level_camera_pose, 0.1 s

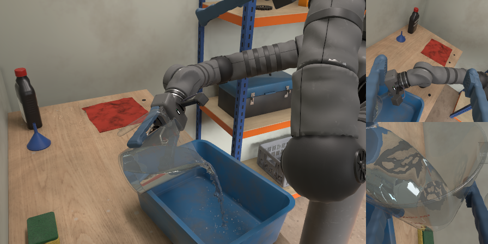R -69 424 606, -27 38 -88, -44 -87 -24, 114. L 82 121 722, -66 45 60, 62 -12 78, 124. Camera 642, 0 48 88, 100 0 0
R483606402473538412456413476114 L520530430434545560562488578124

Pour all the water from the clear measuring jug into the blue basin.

R484605402470533410466409478104 L521530431
